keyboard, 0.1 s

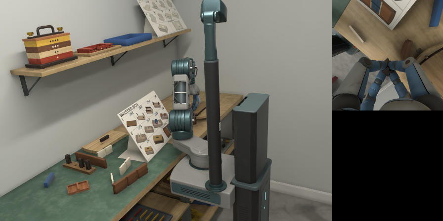R 102 671 1801, 0 100 -1, 52 1 85, 12, tips 0 -16 156, 16 0 157, 0 16 157, -16 0 156. Base. Camera 817, -3 35 94, 100 9 0

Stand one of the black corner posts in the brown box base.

> d6 f2 w26 x12
